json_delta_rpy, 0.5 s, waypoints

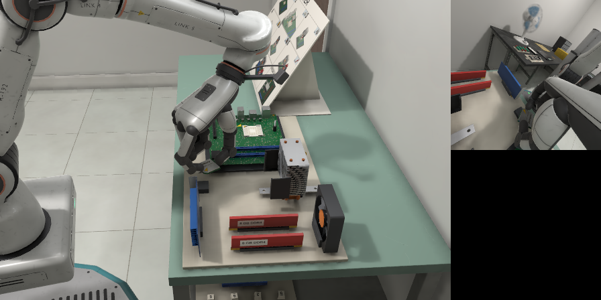R 496 -41 49, 0 -13 -99, -92 -38 6, 17, tips 25 39 154, 25 91 156, 9 64 90, -14 60 80, -31 59 73. Base. Camera 346 -788 644, 20 79 -58, 97 -24 0

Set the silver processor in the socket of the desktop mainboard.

{"arm": {"position": {"x": 24.7, "y": 27.1, "z": 8.1}, "rotation": {"roll": -0.1, "pitch": -0.4, "yaw": 42.8}, "grip": 0.01, "thumb": {"thumb_x": 0.5, "thumb_y": 6.0, "thumb_z": -2.1}, "index": {"index_x": 0.6, "index_y": -5.1, "index_z": -2.6}, "middle": {"middle_x": 0.0, "middle_y": 0.5, "middle_z": -0.7}, "ring": {"ring_x": -0.4, "ring_y": 0.3, "ring_z": 0.0}, "little": {"little_x": 0.6, "little_y": -0.1, "little_z": -0.2}}}
